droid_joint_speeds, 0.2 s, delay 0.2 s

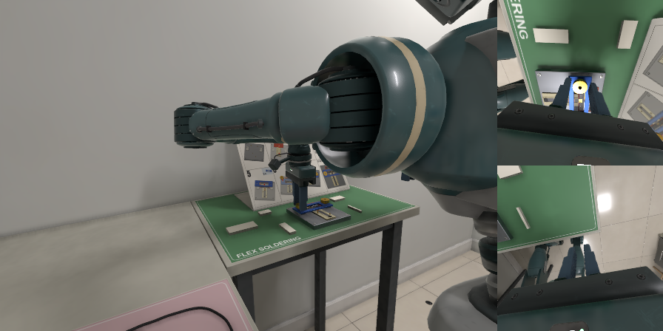R joints 121 48 -121 136 -81 71 71, 308 -172 956, -1 0 -100, 17 -98 0, 15. L joints 87 44 -98 120 83 -83 164, 375 147 893, 0 0 -100, 100 -3 0, 33. Torso joints 382. Base. Camera -232 440 1161, 95 -22 -21, -24 -97 -6

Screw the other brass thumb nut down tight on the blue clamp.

[0.00, 0.00, 0.00, 0.00, 0.00, 0.00, 0.00, 0.86, 0.00, 0.00, -0.01, 0.00, 0.00, 0.00, -1.07, 0.80, 0.001, 0.000, 0.000, 0.00]
